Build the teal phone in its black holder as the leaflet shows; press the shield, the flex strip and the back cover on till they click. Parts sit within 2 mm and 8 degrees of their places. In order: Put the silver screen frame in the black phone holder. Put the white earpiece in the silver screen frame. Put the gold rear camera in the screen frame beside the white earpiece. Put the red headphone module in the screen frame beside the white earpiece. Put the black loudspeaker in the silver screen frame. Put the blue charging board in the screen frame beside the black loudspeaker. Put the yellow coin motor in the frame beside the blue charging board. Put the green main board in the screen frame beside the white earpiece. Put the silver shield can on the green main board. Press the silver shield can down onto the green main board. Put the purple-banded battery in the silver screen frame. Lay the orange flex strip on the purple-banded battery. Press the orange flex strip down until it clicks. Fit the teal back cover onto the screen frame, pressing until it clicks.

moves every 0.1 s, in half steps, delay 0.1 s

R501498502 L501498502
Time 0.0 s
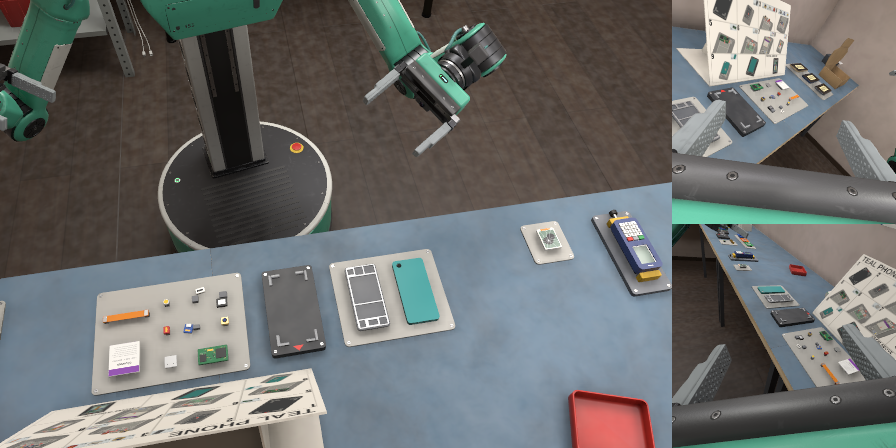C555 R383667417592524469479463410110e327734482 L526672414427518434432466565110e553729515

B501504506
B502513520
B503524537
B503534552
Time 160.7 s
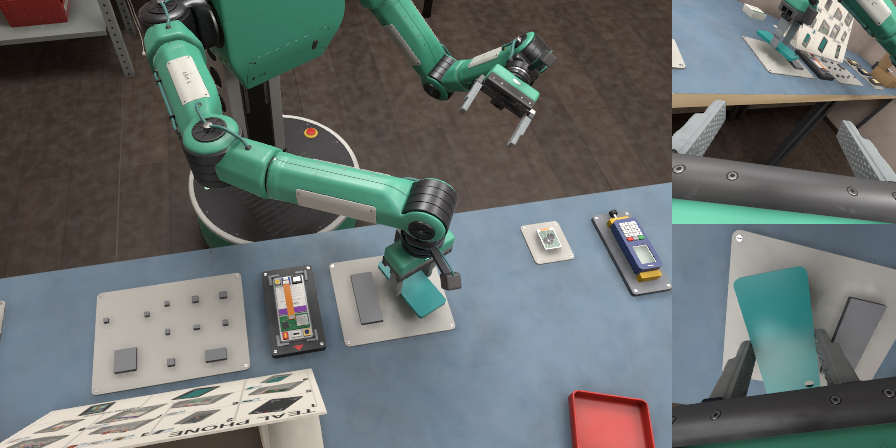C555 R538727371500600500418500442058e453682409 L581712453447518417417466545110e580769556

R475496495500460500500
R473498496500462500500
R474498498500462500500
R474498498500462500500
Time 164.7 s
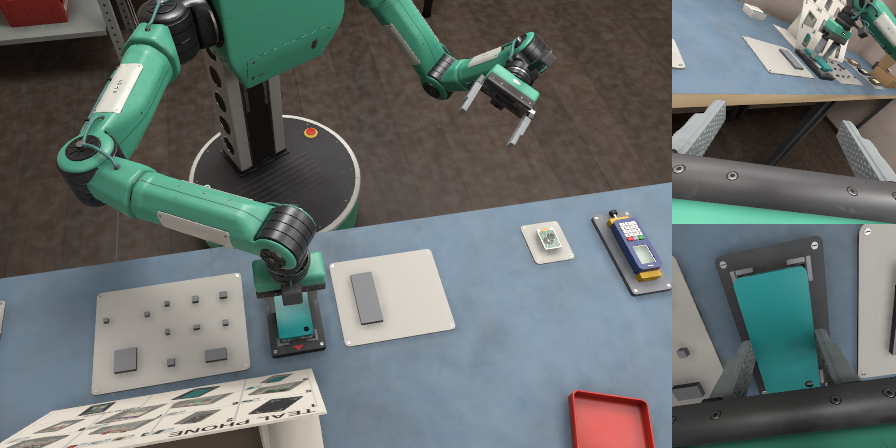C555 R486730361499600501599501517058e404686403 L581712453447518417417466545110e580768556

R499498503
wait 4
R501498504
hold
R501498504
hold
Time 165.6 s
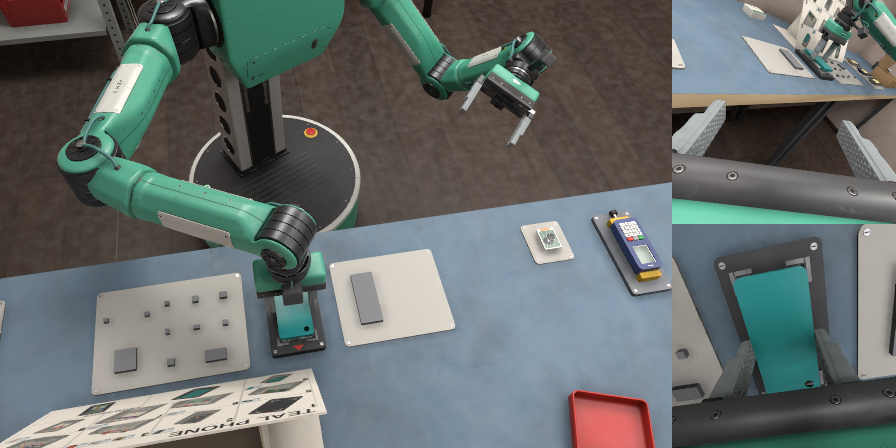C555 R486730361499600501599501517058e404687403 L581712453447518417417466545110e580768556

hold
R498498501500498500500
R498502501
R500504500
R500504500
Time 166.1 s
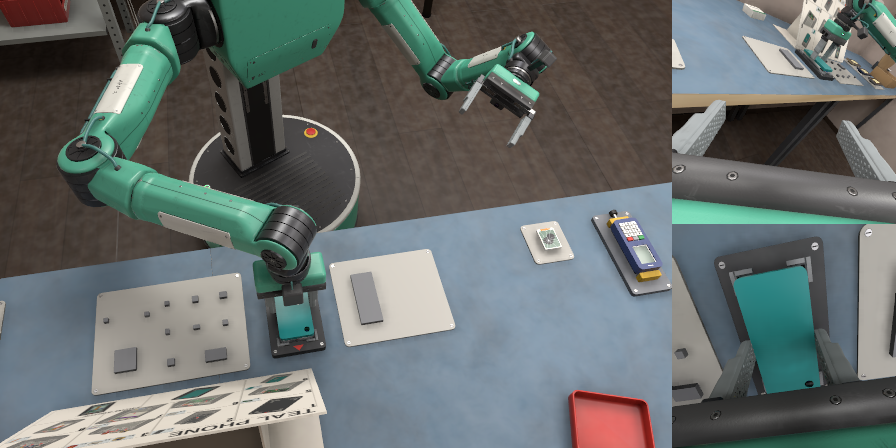C555 R486731361499600501598501518058e404687403 L581712453447518417417466545110e580768556

R499504503
R499506503
R499508503
R501510502
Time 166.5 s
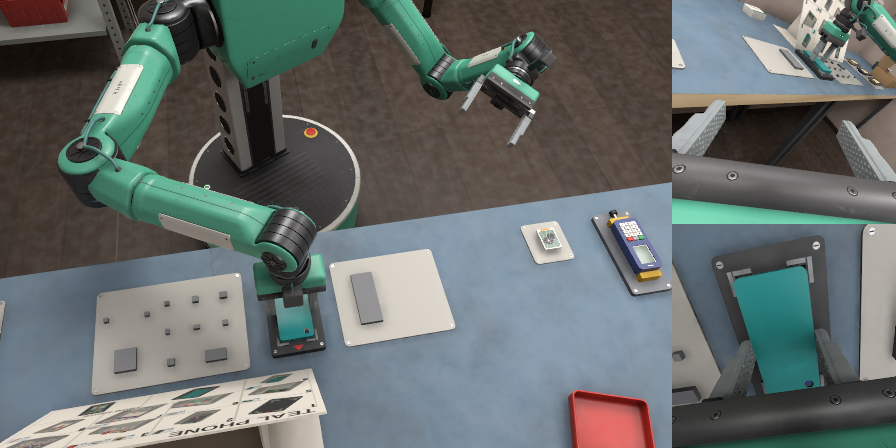C555 R486732361499600501598501518058e404687403 L581712453447518417417466545110e580768556

R501518502
R500524500
hold
hold
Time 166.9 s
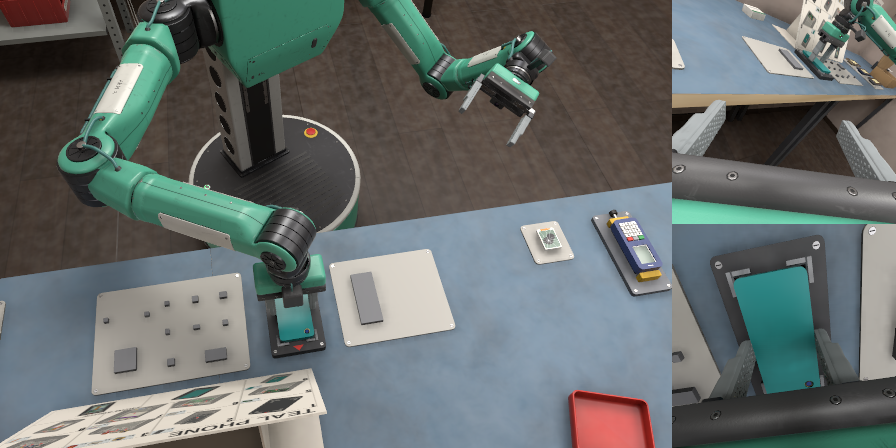C555 R486732361500600501598500518058e404688403 L581712453447518417417466545110e580768556

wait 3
R499510503
R499500503501500502510
R499498503500500500507
hold
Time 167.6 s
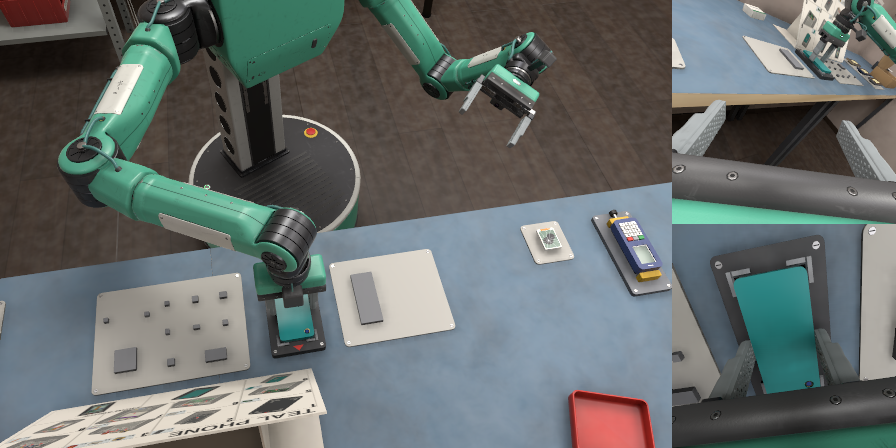C555 R486733361499600501598501518068e404688403 L581712453447518417417466545110e580768556

R499494503500500500500
hold
hold
hold
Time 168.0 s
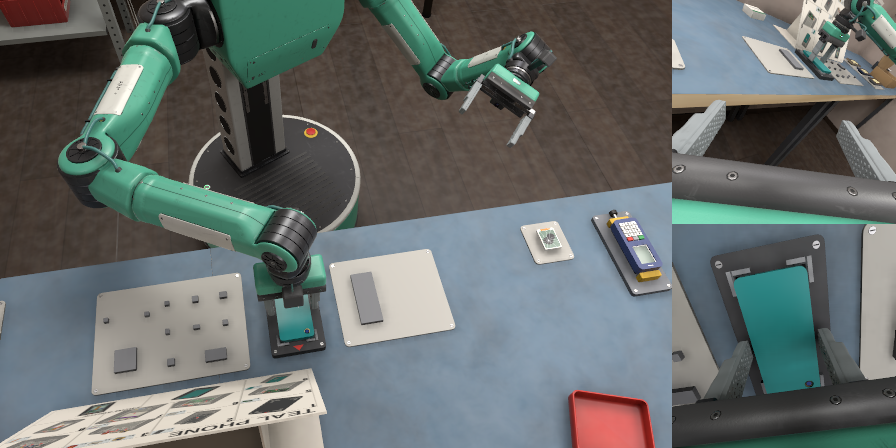C555 R486732361499600501598501518065e404688403 L581712453447518417417466545110e580768556

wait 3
R499486503
R499472503500500500535
R499454503
R499440503
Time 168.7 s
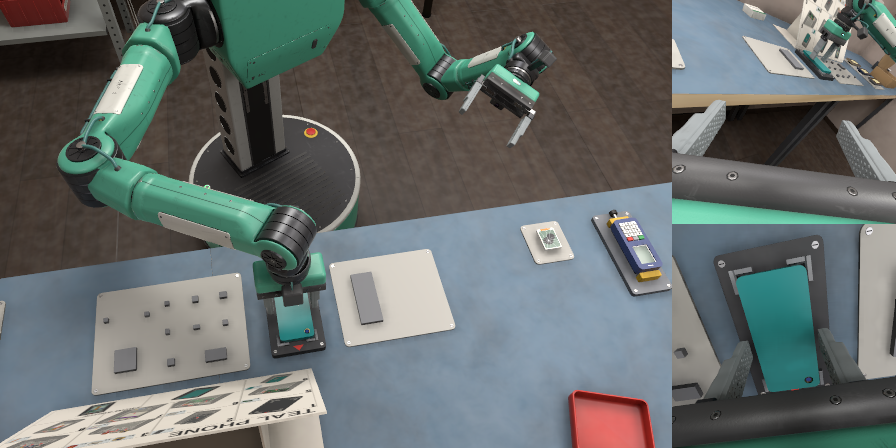C555 R486730361499600501598501518065e404686403 L581712453447518417417466545110e580768556

R501432502
R501430502
R499430503
R499432504e518466503
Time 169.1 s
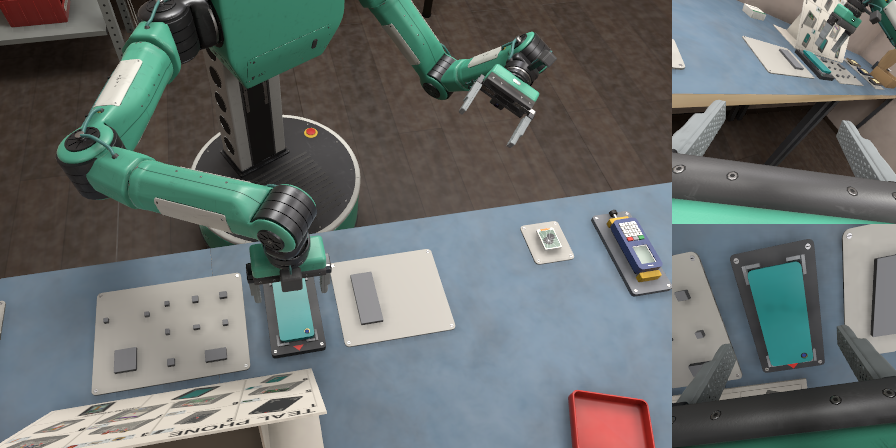C555 R486717361499600501598501518100e406681403 L581712453447518417417466545110e580768556

R499442504e513458506
R499454503e509458508
R498472501
hold
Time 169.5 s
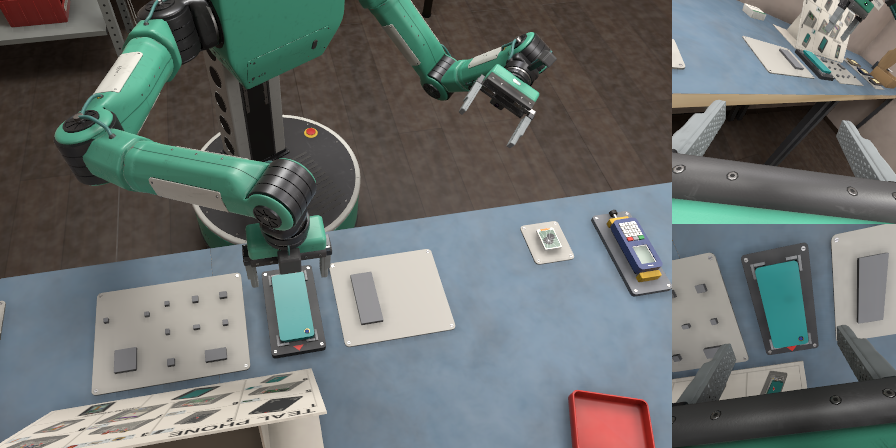C555 R486705361499600501598501518100e408673404 L581712453447518417417466545110e580769556

hold
hold
hold
hold
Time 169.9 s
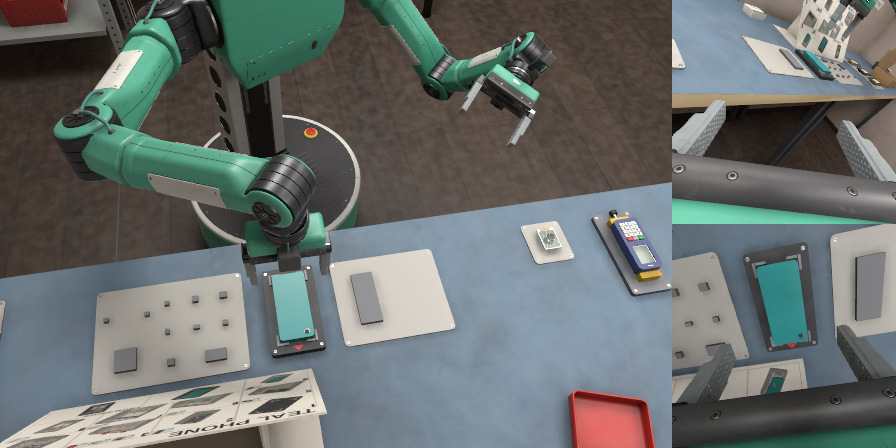C555 R486704361499600501598501518100e408672404 L581712453447518417417466545110e580769556

hold
hold
hold
hold
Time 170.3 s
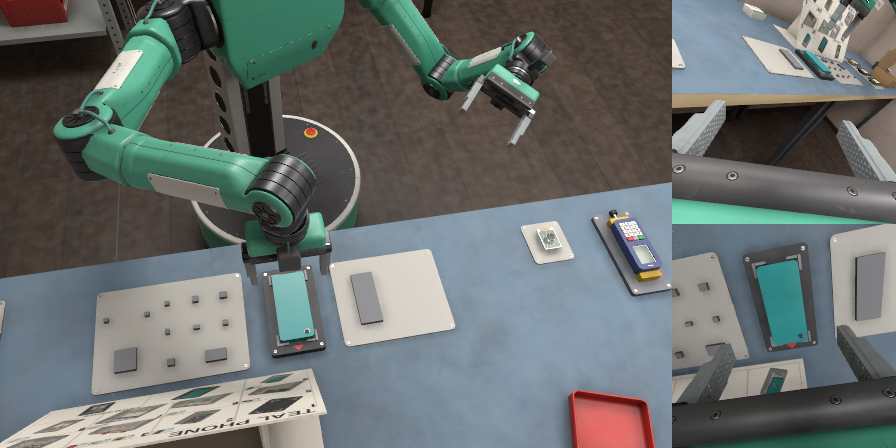C555 R486704361499600501598501518100e408672404 L581712453447518417417466545110e580769556

hold
hold
hold
hold
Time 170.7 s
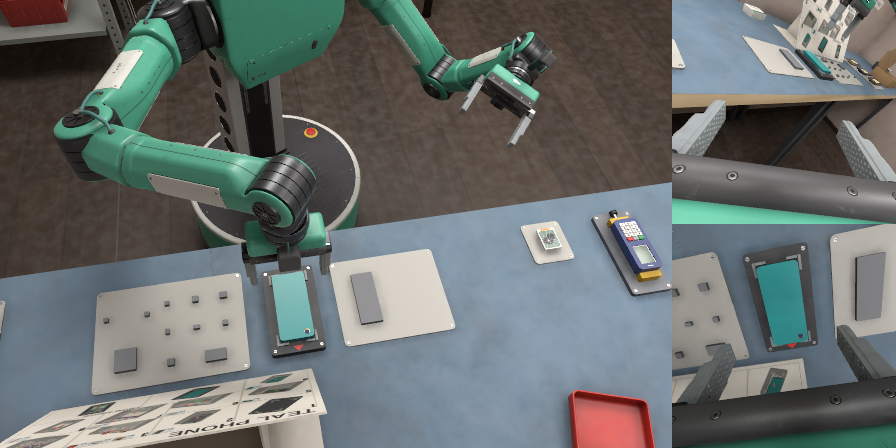C555 R486704361499600501598501518100e408672404 L581712453447518417417466545110e580769556

done
